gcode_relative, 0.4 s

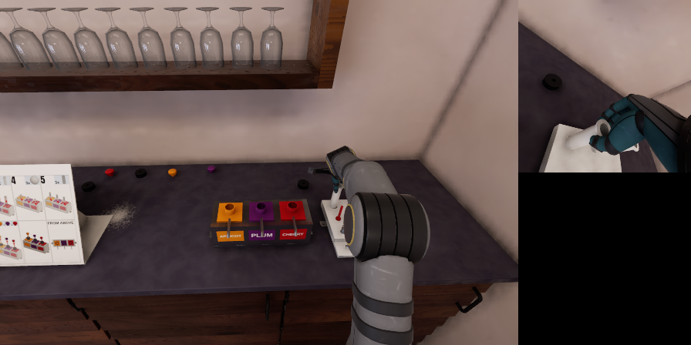R 612 -133 120, 2 -9 -100, 86 -50 6, 19, tips 13 22 104, 18 54 105, 3 54 105. Base. Camera 26 155 662, 78 -3 -63, -4 -100 0

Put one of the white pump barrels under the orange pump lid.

G91 G1 X-9.1 Y36.0 Z79.3 A0.0 B0.0 C0.0 S4.1
